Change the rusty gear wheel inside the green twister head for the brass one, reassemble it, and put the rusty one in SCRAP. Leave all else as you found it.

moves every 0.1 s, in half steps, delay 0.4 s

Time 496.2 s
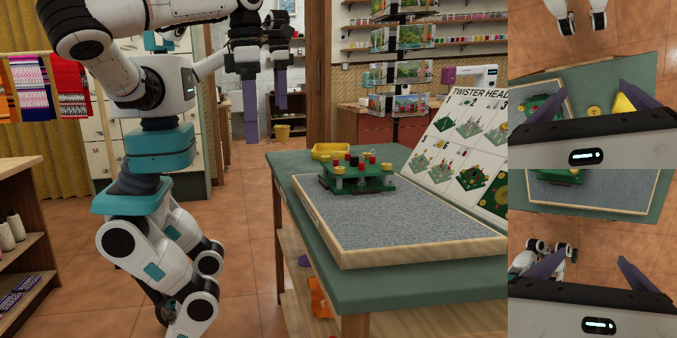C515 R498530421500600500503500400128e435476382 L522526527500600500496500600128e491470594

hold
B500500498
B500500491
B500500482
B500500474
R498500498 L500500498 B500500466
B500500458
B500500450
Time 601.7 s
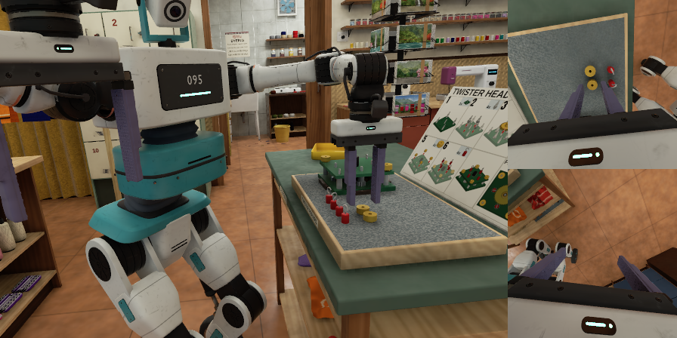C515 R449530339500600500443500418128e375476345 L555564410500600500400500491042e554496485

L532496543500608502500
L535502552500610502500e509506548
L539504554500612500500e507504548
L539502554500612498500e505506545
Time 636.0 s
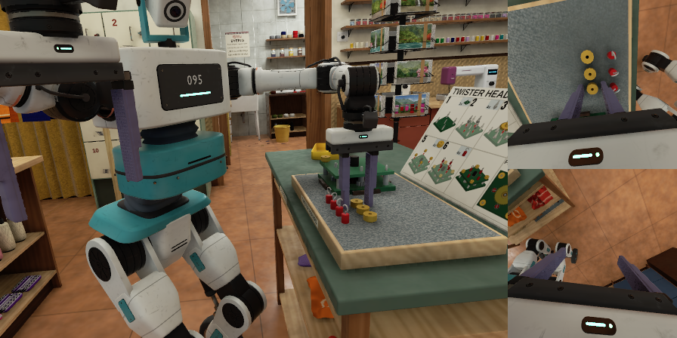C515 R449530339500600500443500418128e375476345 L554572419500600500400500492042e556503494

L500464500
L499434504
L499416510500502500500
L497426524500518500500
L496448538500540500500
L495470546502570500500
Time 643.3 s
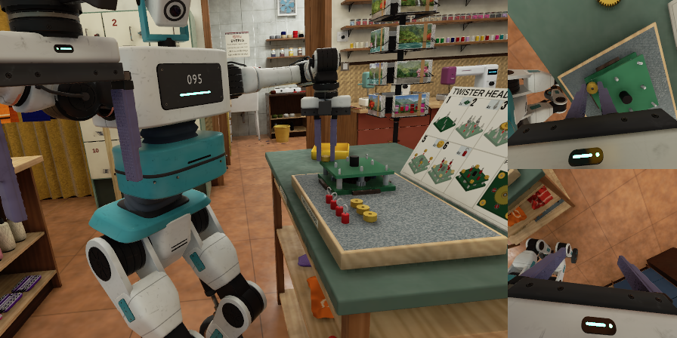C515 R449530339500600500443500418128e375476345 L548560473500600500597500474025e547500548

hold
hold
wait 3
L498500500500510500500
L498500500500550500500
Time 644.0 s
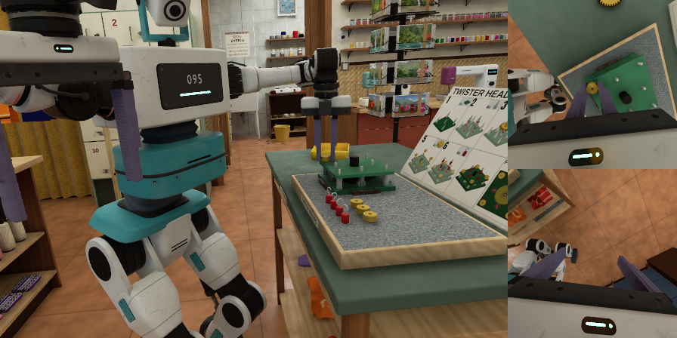C515 R449530339500600500443500418128e375476345 L548560473500600500597500475038e547500548

L500500502500594500500
L500500502500616500500
L500500500500620500500
L500500498500618500500
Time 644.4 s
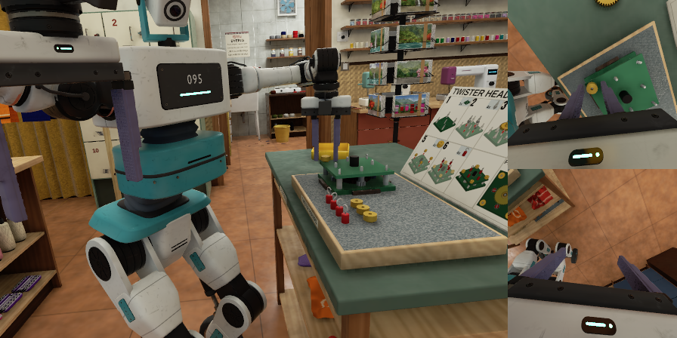C515 R449530339500600500443500418128e375476345 L548560473500600500595500467041e547500548

Re502500500 L500500500500618500500e500496500
L500500500500618500500
L500500500500618500500
L500500500500620500500
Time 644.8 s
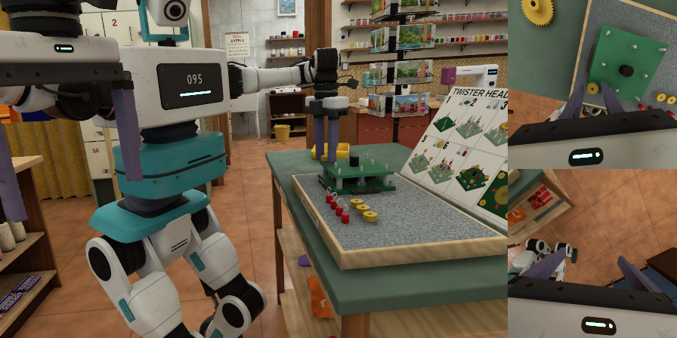C515 R449530339500600500443500418128e375476345 L548560473500600500537500407041e547501548

L500500500500620500500
L500500500500618500500e500500498
L500500500500618500500
L500500500500618502500
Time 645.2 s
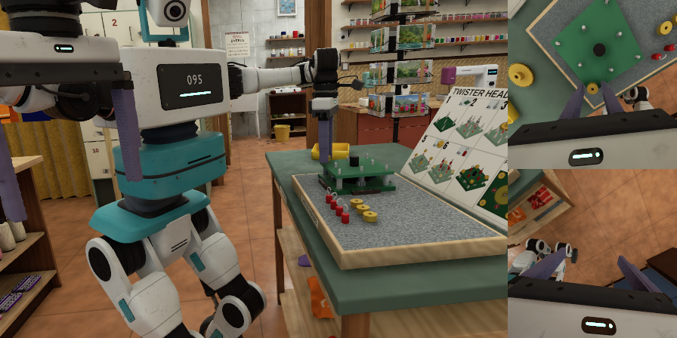C515 R449530339500600500443500418128e375476345 L548560473500600500451500413041e547501548

L500500500500618502500e498500502
L500500500500620500500
L500500500500620500500
L500500500500618500500
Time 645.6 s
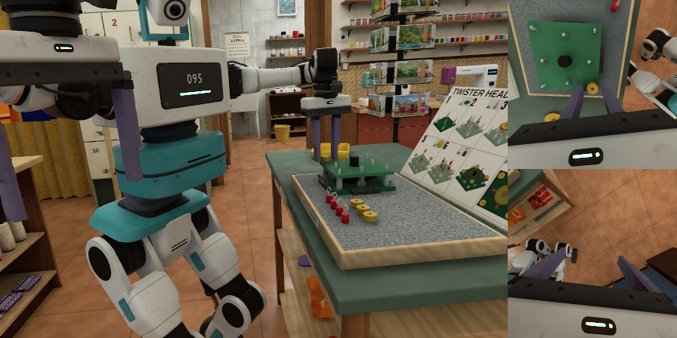C515 R449530339500600500443500418128e375476345 L548560473500600500401500485041e547501548

L500500500500618500500e498494500
L500500500500618500500
L500500500500618500500
L500502502500618500500
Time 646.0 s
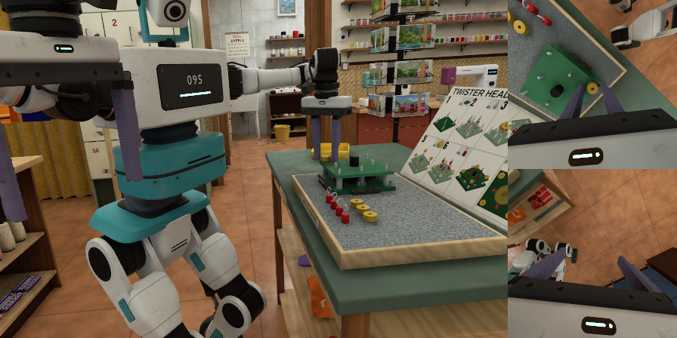C515 R449530339500600500443500418128e375476345 L548559473500600500420500560041e547502548

L500500500500612500460
L500500500502570500460
L500500500500524500460
hold
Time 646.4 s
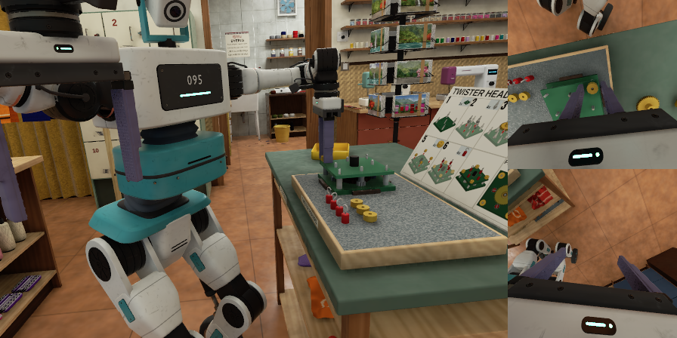C515 R449530339500600500443500418128e375476345 L548560473500600500496500600041e547502548

L500500500500500500464
hold
L500500500500490500500
L500500500500450500500
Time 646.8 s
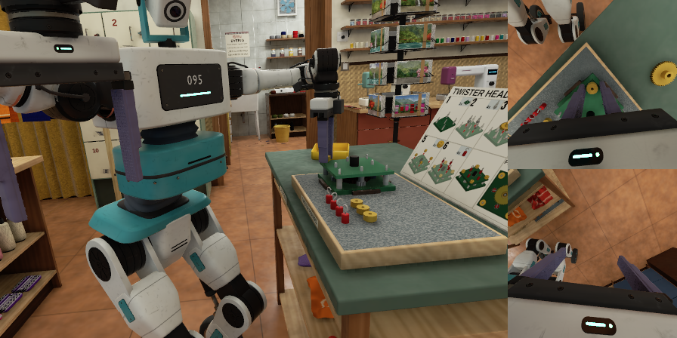C515 R449530339500600500443500418128e375476345 L548560473500600500548500588026e547502548

L500500500500406500500
L500500500500386500500e498494500
L500500500500382500500
L500500500500380500500
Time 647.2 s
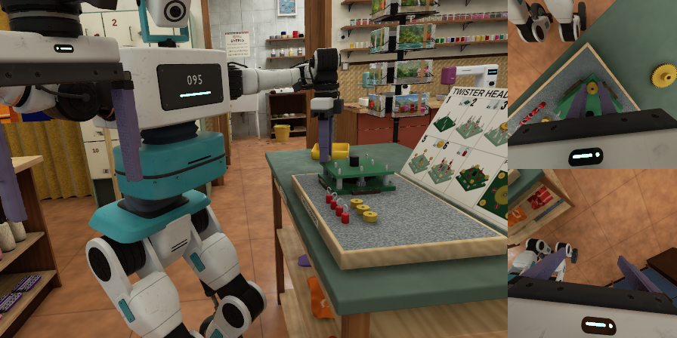C515 R449530339500600500443500418128e375476345 L548560473500600500541500591025e547502548

L500500500500380500500
Re502500500 L500500500500382500500e500494498
L500500500500382500500
L500500500500380500500
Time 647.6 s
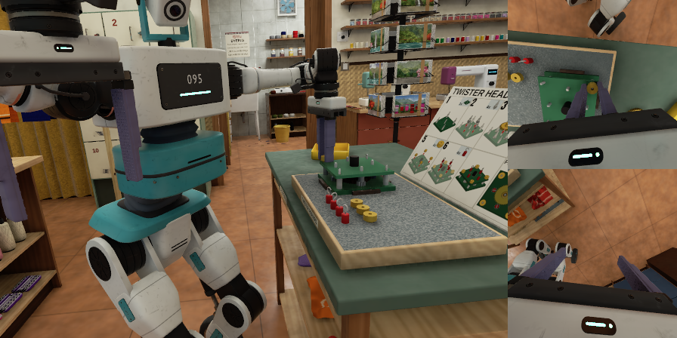C515 R449530339500600500443500418128e375476345 L548560473500600500458500591025e547502548

L500500500500380500500
L502500500500382500500
L502500500500382500500e500494498
L502500500500380500500
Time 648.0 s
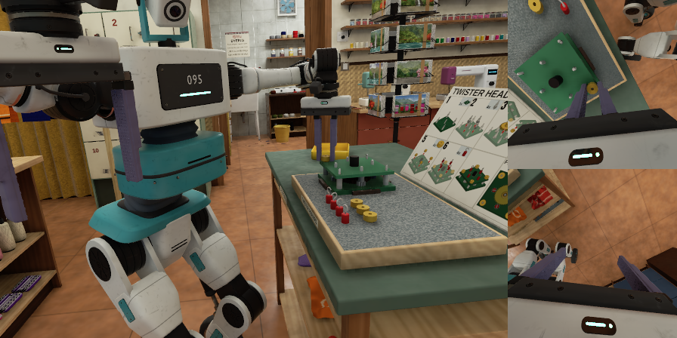C515 R449530339500600500443500418128e375476345 L548560473500600500403500524025e547501548

L502500500500380500500
L502500500500382500500
L502500500500382500500
Re500500502 L502500500500380500500e500492500
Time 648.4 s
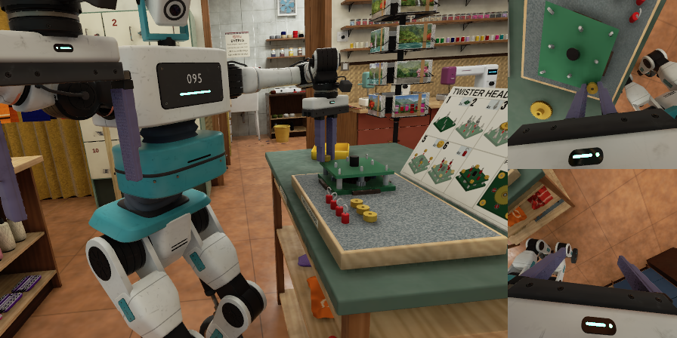C515 R449530339500600500443500418128e375476345 L548560473500600500421500439025e547501548

L502500500500380500500
L502500500500380500500
L502500500500382500500
L502500500500382500500
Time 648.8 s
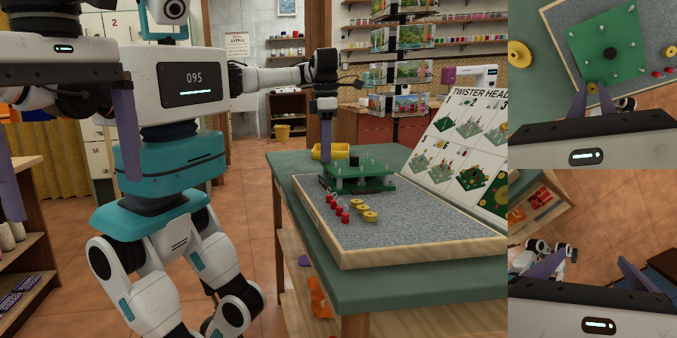C515 R449530339500600500443500418128e375476345 L548559473500600500499500400025e547501548

L502500500500390500500
L502500500500430500500e498492500
hold
L502500500500496500500
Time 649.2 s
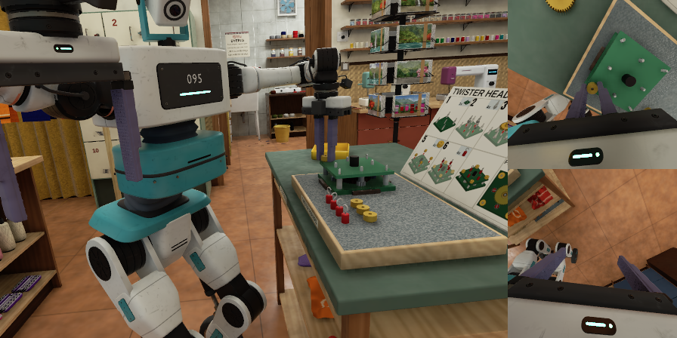C515 R449530339500600500443500418128e375476345 L548559473500600500578500437025e547500548

hold
L502500500500500500516
hold
hold
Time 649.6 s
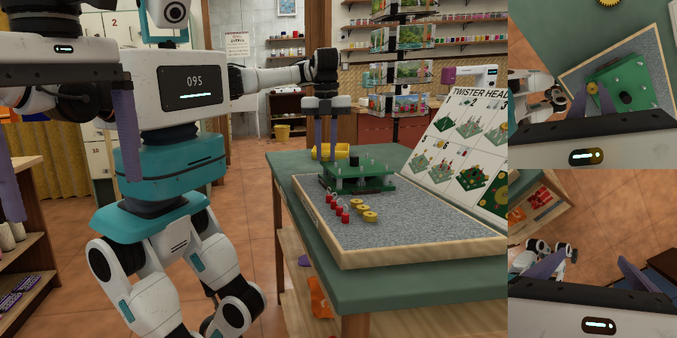C515 R449530339500600500443500418128e375476346 L548559473500600500597500474025e546500548

hold
L498500500500510500500
L498500500500552500500
L500500500500594500500
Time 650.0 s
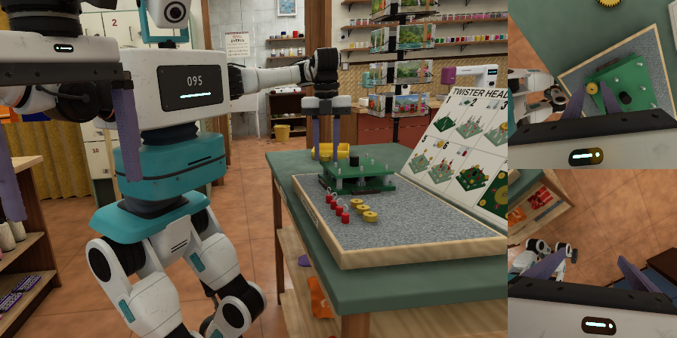C515 R449530339500600500443500418128e375476346 L548559473500600500597500475041e546500548

L500500500500614500500
L500500500500618500500
L500500500500620500500
L500500500500620500500e500496500
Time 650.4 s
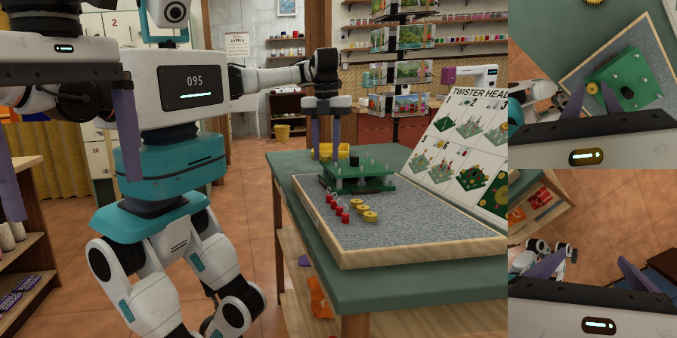C515 R449530339500600500443500418128e375476346 L548559473500600500587500450041e546500548

L500500500500618500500
L500500500500618500500
L500502500500620500500
L500500500500620500500
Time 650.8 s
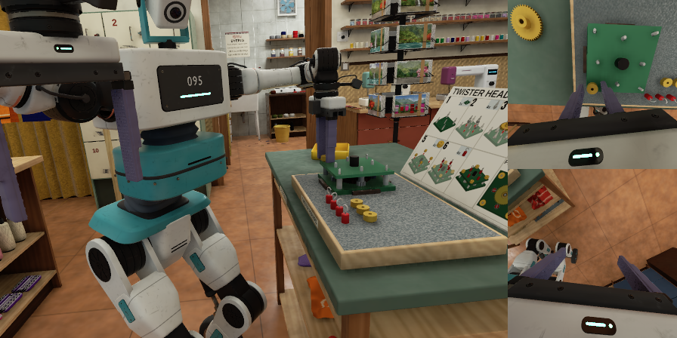C515 R449530339500600500443500418128e375476346 L548559473500600500515500401041e547501548

L500500500500618500500
L500500500500618502500e497496504
L500500500500618502500
L500498500500618500500
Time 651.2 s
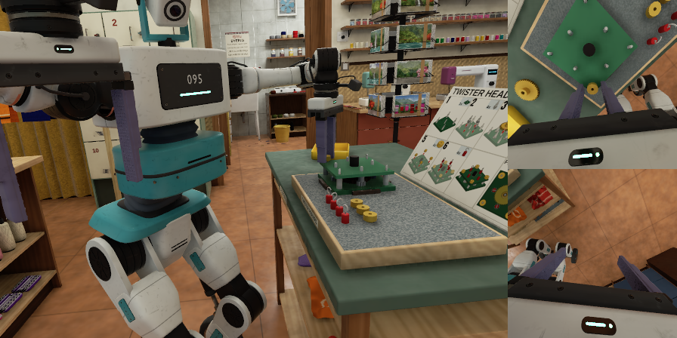C515 R449530339500600500443500418128e375476345 L548559473500600500441500419041e547501547

L500500500500618500500
L500500500500618500500
L500500500500620500500e500500500
L500500500500620502500
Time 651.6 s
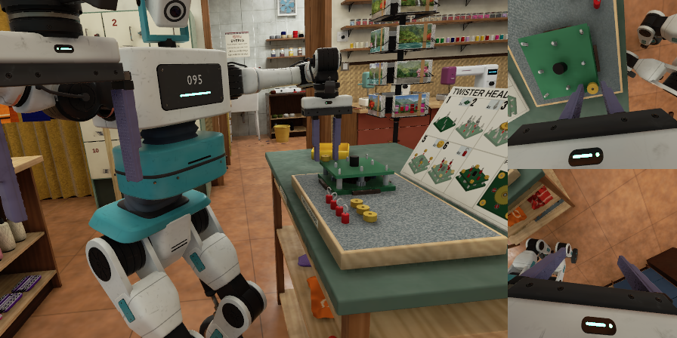C515 R449530339500600500443500418128e375476346 L548559473500600500400500496041e547501548

L500500500500618502500
L500500500500618500500
Re500502500 L500500500500618500500e500496500
L500500500500610500460
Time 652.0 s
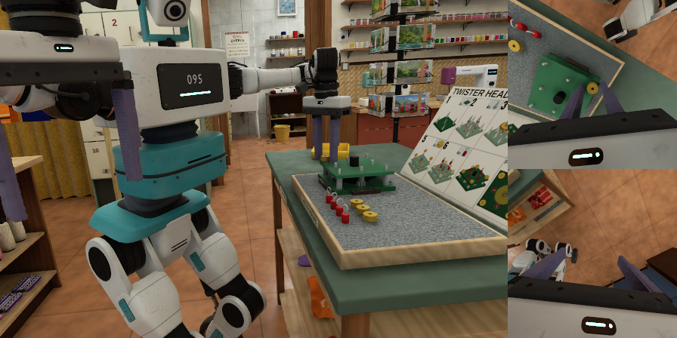C515 R449530339500600500443500418128e375476346 L548559473500600500444500583041e547502547

L500500500500570500460
L500500502500524500460
L500500500
L500500500500500500471
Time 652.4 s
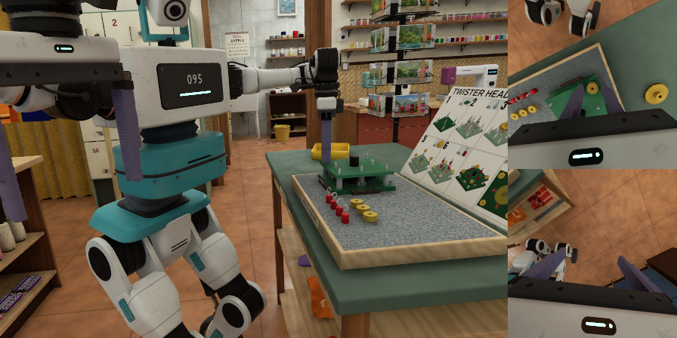C515 R449530339500600500443500418128e375476345 L548559473500600500529500596041e547502548

hold
L500500500500492500500
L500500500500450500500
L500500500500404500500
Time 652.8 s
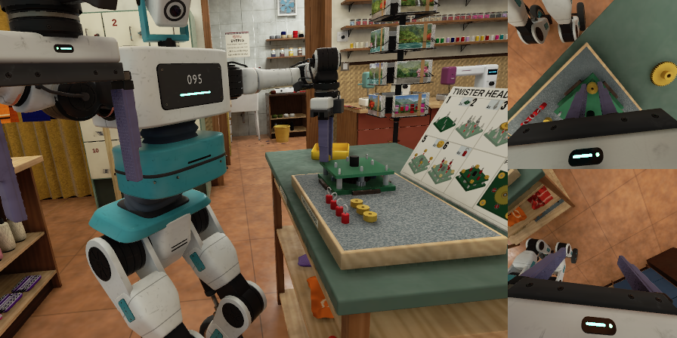C515 R449530339500600500443500418128e375476345 L548559473500600500548500588026e547502548

L500500500500384500500
Re502500500 L500500500500382500500e500494500
L500500500500382500500
L500500500502382500500
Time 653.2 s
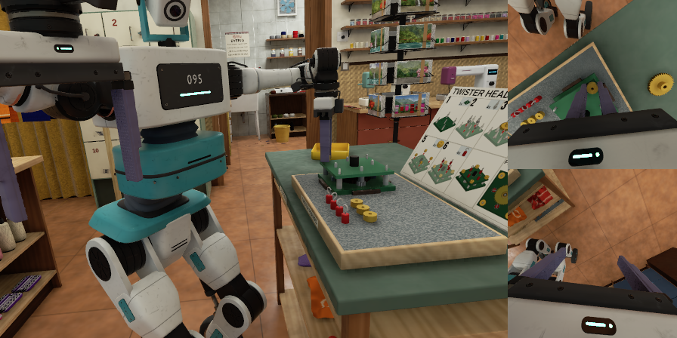C515 R449530339500600500443500418128e375476345 L548559473500600500523500597025e547502548

L500500500502382500500
L500500500500380500500
L500500500500380500500e498492500
L500500500500382500500
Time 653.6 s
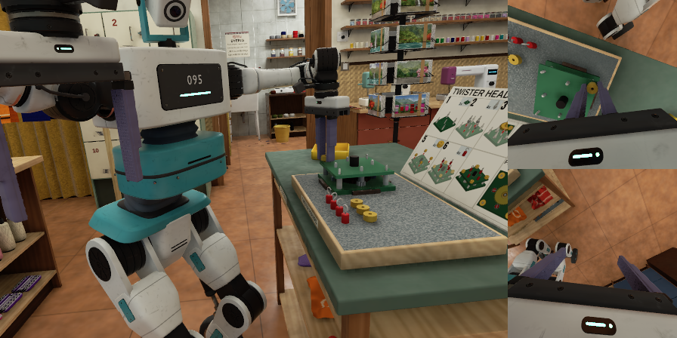C515 R449530339500600500443500418128e375476345 L548559473500600500439500579025e547502548

L500500500500382500500
L500500500500380500500
L502500500500380500500
L502500500500382500500
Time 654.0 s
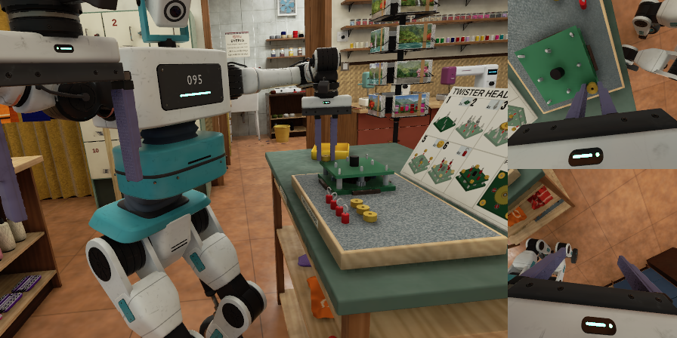C515 R449530339500600500443500418128e375476345 L548559473500600500401500512025e547501548

L502500500500382500500e501496496
L502500500500380500500
L502500500500380500500
L502500500502382500500e500494498
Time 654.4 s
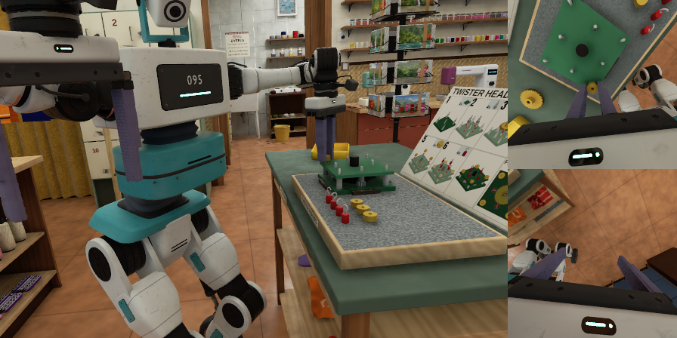C515 R449530339500600500443500418128e375476345 L548559473500600500429500430025e547501548

L502500500500382500500
L502500500500380500500
L502500500502380500500
L502500500502390500500
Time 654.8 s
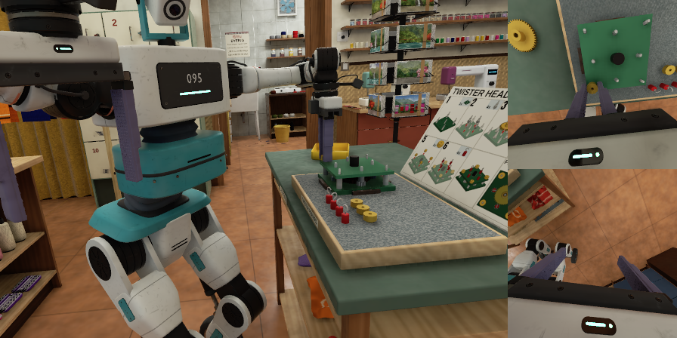C515 R449530339500600500443500418128e375476345 L548559473500600500521500402025e547501548

L502500500502432500500
L502500500500476500500
L502500500500496500500
hold
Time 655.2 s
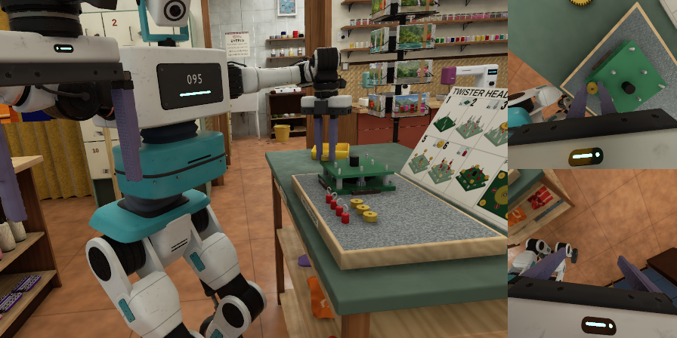C515 R449530339500600500443500418128e375476345 L548559473500600500589500455025e547500548

L502500500500500500516
hold
hold
hold
hold
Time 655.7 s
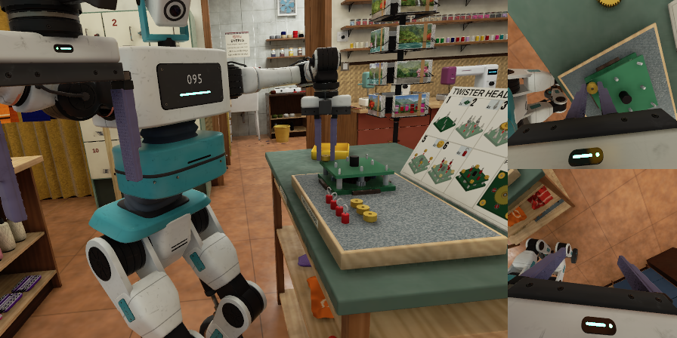C515 R449530339500600500443500418128e375476345 L548559473500600500597500475025e547500548

hold
L498500500500510500500
L498500500500550500500e501496496
L500500500500594500500
L500500500500614500500
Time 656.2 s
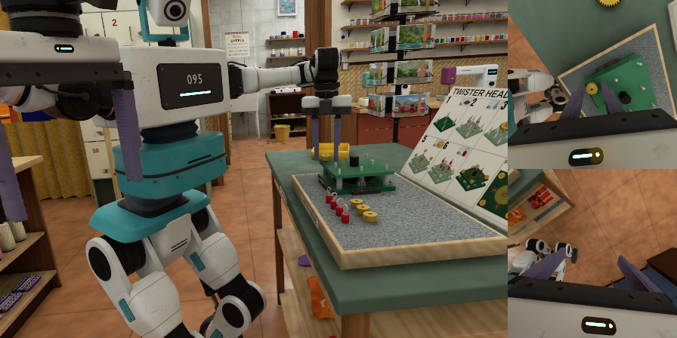C515 R449530339500600500443500418128e375476345 L548559473500600500597500475041e547500548

L500500500500618500500
L500500500500620500500e500498500
L500500500500620500500
L500500500500618500500
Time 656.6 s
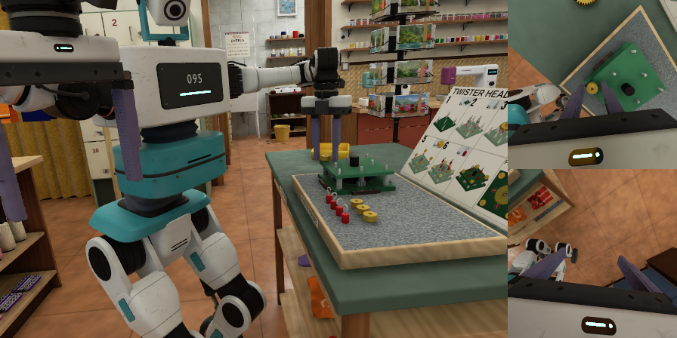C515 R449530339500600500443500418128e375476345 L548559473500600500587500451041e547500548

L500500500500618500500
L500500500500620500500
L500500500500620500500e498498502
L500500500500618500500
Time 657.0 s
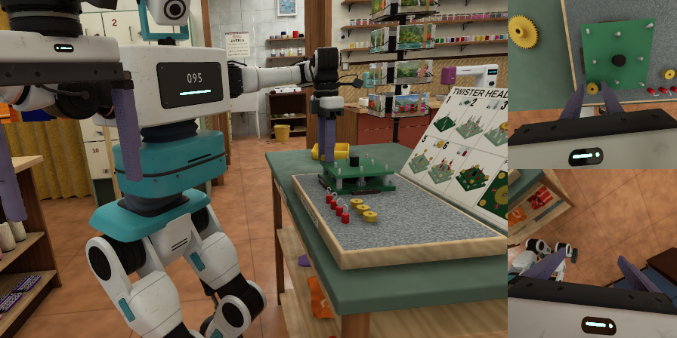C515 R449530339500600500443500418128e375476345 L548559473500600500504500400041e547500548

L500500500500618502500
L500500502500618502500
L500500500500618500500
L500500500500618500500e498496502
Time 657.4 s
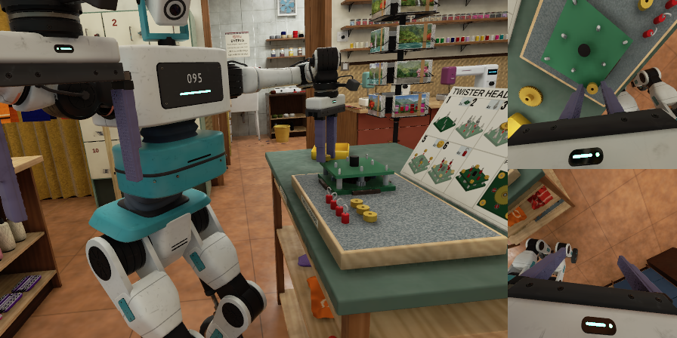C515 R449530339500600500443500418128e375476345 L548559473500600500424500435041e547501547

L500500500500620500500
L500500500500620500500
L500500500500618502500
L500500500500618502500
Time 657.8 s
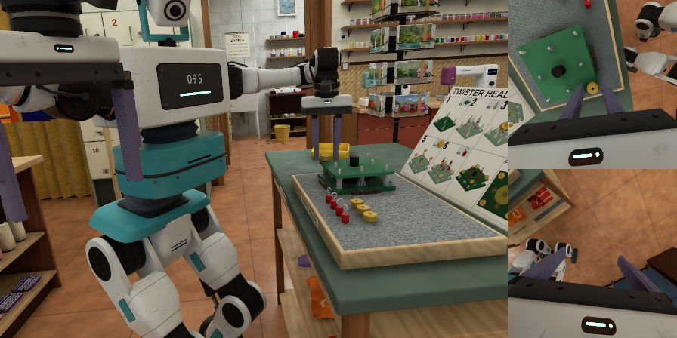C515 R449530339500600500443500418128e375476345 L548559473500600500402500518041e547502547

L500500500500618500500e500500500
L500500500500618500500
L500500500500610500460
L500500500500570500460
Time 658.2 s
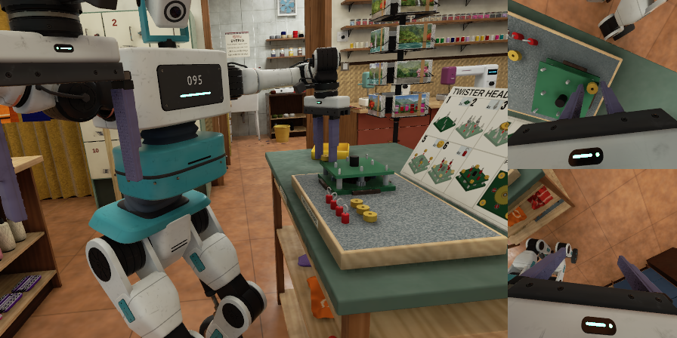C515 R449530339500600500443500418128e375476346 L548559473500600500453500588041e547502548

L500500500500526500460
L500500500500504500471
L500500500500490500500
L500500500500448500500e498496500
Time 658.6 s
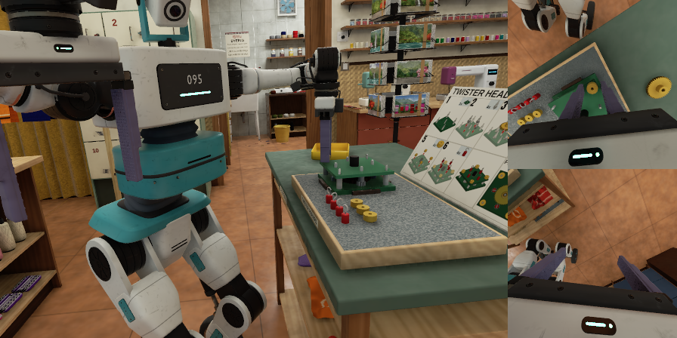C515 R449530339500600500443500418128e375476345 L548559473500600500529500596041e547502548

L500500500500406500500
L500500500500386500500
L500500500500382500500e498496500
L500500500500380500500
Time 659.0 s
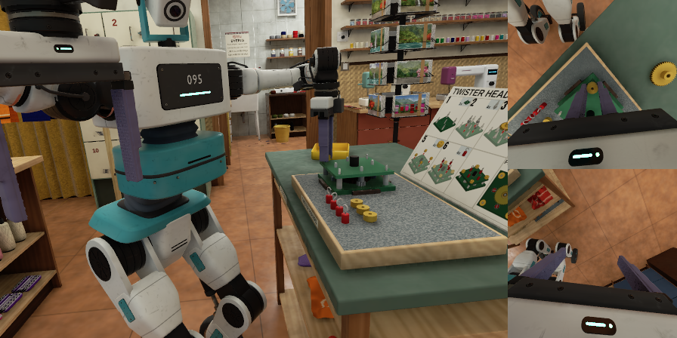C515 R449530339500600500443500418128e375476345 L548559473500600500546500589026e547503547

L500500500500380500500
L500500500500382500500
Re500500502 L500500500500382500500e500494500
L500500500500380500500
